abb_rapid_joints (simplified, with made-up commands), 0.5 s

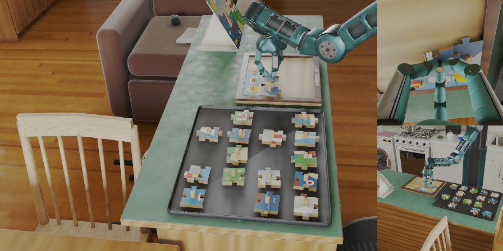R joints 40 37 67 -42 -107 -91, 407 -363 57, 0 0 -100, 77 64 0, 7, tips 0 -12 152, 10 6 151, -10 6 151. Torso joints 674. Base. Camera 618 1096 879, 5 -82 -57, -100 0 -7
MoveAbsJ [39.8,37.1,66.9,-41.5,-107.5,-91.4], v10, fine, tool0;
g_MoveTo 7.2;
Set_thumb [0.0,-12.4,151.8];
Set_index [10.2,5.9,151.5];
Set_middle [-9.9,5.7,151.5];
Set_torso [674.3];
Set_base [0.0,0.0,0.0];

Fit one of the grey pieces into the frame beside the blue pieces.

MoveAbsJ [39.7,36.9,64.7,-41.0,-105.6,-89.6], v30, fine, tool0;
g_MoveTo 0.0;
Set_thumb [0.0,-4.8,148.3];
Set_index [0.4,0.6,146.1];
Set_middle [-1.8,0.7,147.1];
